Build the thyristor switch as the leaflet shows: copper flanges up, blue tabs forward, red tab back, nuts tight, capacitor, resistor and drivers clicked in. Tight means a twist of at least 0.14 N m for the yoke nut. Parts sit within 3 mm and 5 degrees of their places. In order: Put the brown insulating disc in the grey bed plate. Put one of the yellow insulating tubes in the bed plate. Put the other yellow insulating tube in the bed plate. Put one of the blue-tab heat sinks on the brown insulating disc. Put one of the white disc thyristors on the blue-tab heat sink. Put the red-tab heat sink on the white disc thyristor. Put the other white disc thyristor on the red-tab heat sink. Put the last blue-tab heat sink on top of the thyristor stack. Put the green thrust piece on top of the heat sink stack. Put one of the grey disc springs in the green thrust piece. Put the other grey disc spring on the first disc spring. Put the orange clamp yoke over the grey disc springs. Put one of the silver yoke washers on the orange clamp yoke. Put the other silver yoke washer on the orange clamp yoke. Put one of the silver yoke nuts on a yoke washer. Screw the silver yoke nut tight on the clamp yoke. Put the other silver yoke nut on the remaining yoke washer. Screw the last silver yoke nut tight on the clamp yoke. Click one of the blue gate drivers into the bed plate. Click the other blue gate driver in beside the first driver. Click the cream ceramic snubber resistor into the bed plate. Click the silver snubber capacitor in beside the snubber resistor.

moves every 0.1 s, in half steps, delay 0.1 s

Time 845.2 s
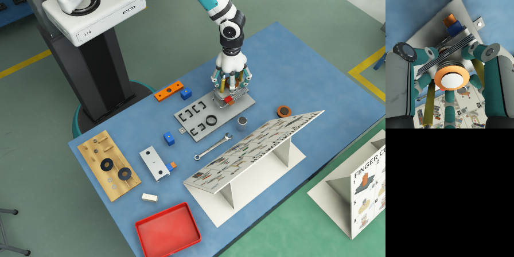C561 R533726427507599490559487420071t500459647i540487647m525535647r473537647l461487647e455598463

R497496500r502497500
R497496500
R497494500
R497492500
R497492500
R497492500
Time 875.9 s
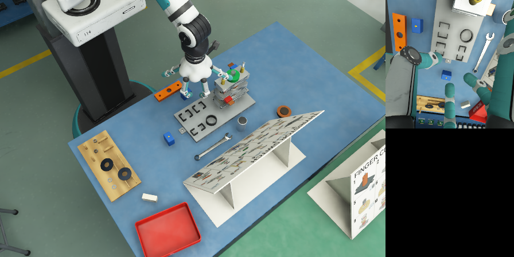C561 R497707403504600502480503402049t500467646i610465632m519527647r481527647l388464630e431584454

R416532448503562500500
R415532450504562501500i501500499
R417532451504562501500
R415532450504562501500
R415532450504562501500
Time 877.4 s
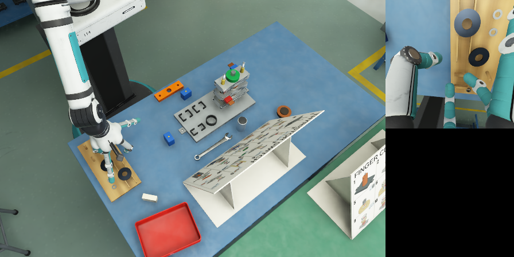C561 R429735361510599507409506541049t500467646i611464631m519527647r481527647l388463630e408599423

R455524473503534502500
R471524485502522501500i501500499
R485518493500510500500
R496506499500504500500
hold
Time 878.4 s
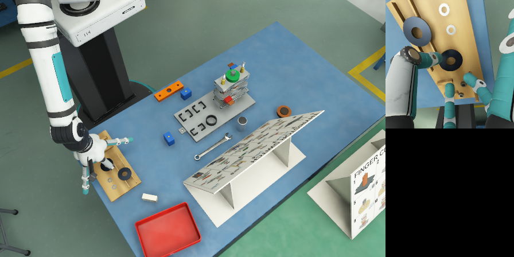C561 R420742355511599508421504561049t500467646i612464630m519527647r481527647l388463630e404604417

R499536502
R498522503
R498508503
Ri500500501
Rm501500500
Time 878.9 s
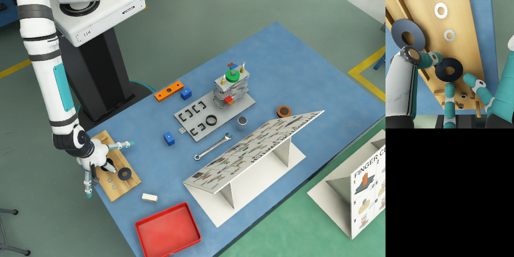C561 R420750355514599509421505561049t500467646i612464629m518526646r481527647l388463630e404609414

Rt500503500i500500501m499498500r502497500l499500499
Rt500504500m498496500r503496500
Rt500504500r503495499
Rt500505500m498497501r503495500
Rt500499500m498497501r500499500
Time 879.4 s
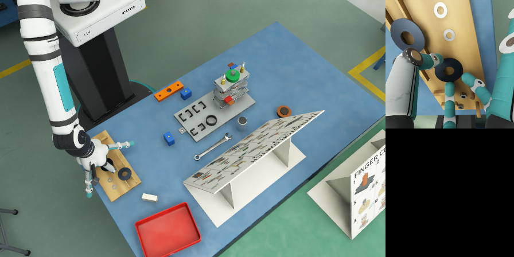C561 R420750355514599509421505561042t500470647i612464630m517523646r483524647l389464631e404609414

Rm498497501
R500500503m497496500
Rt500502500m500499500r502498499
Rt500507498m498497498r504495498l499500499
Rt500508497i498500501l501500501
Ri497501503m497496498r504494498l502501502
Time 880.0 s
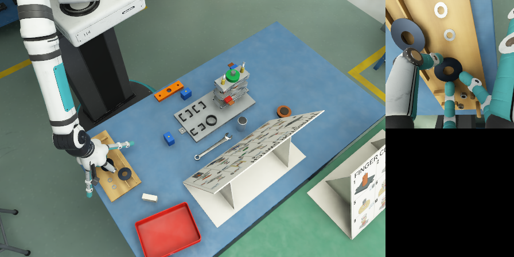C561 R420750355514599509421505561040t500470647i612464630m515520647r483523647l389464631e404609414

Rt500506498l502501502
Ri499500501l502501502
hold
hold
hold
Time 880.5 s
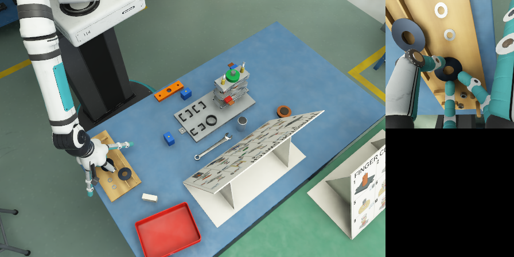C561 R420749355514599509421506561033t500475645i607465634m513518646r484522647l393466635e404609414

Rt500504499i499501501m497497498r504494497l502500501
Ri498501502m497496498r505493497l502500502
Rt500505498i497501502l503501502
Rt500506497i497501503m496495497r505492496l505502504
Rt500507497i497501502m495494497r506491496l505502504
R500500503t500508497i499501501l506502504
R502484504t500509496i498501501m495493496r505491496
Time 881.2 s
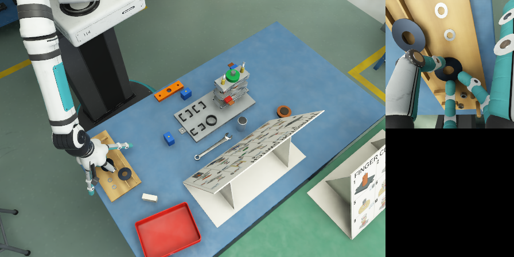C561 R420749355514599509421506561032t500475645i602467638m513518646r487521646l399467639e404609414

R508466506500496500500i496501503m495493496l503501502
R530452520497482500500t500505498m497496498r502494498l505501503
R555448537494468498500i496501503
R576444549492456497500i499500500
R587440557492448497500t500506497r503494497l502501501
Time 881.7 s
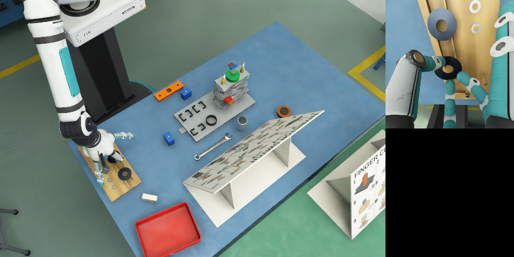C561 R432738362513599508409509541030t500475646i598468641m512517645r486519646l405469643e409599423

R592438561492446497500t500508496m497495497r504494496
R592440561492446497500t500509496m496494497r505493496l501501500
R593440559492446497500l502501501
R593440559492446497500m495494496l502501501
R593438559492444497500l503501501
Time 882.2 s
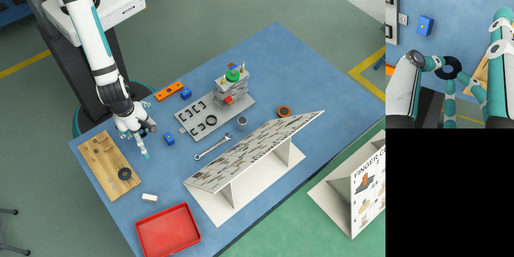C561 R455723377511599506401512495030t500475646i595469643m512516646r487520646l407470644e417589436

R593440559492444497500t500509495
R592440558494446498500
R592440558494446498500
R592440558494446498500
R590440560494446498500
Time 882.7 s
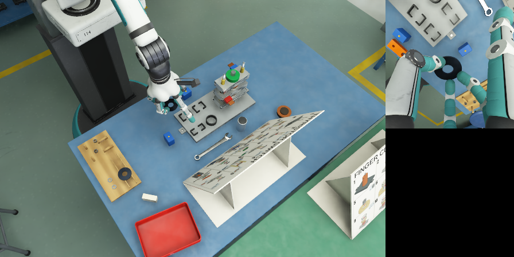C561 R484705395509599504421510440030t500475645i595469643m512517645r487520646l410471645e424582453

R593438559494444498500
R593440559494444498500
R593446559494444498500
R595454561494444498500
R598466563494442498500
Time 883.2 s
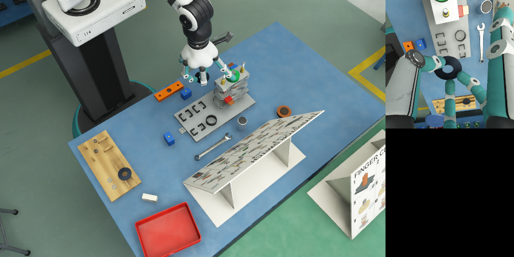C561 R511690411508600502464505407030t500475645i595469643m512517645r487520646l410471645e431581462

R598480563496440499500
R586508556496446499500
R571536545496458499500
R547556531497472498500
R524564518498484499500
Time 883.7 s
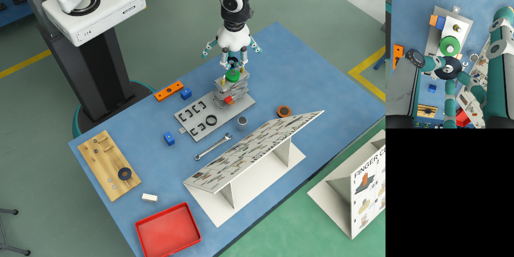C561 R533695425507600501508501400030t500475645i595469643m512517645r487520646l410471645e445589463

R508554506500492497500
R502538501t500508497m496495497r504494497l501500501
R497518500t500509496r504493496
R496502502500500500500t500506498m497497498r503495498
hold
